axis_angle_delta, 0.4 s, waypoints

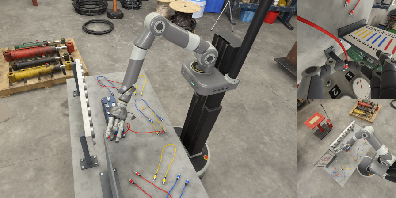R 712 177 1027, 53 59 -61, 6 70 72, 7, tips 0 -17 158, 30 95 176, 0 14 161, -30 96 176. Base. Camera 835 868 1989, -32 -65 -69, -93 37 8

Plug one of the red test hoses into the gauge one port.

position: 2.7 0.7 -1.9; rotation: -0.47 -0.66 -0.59 0.6; gripper: 0.0; thumb: 0.0 2.0 -1.5; index: 0.0 0.0 0.0; middle: 0.0 -2.9 -2.0; ring: 0.0 -0.2 0.0
base: 0.0 0.0 0.0
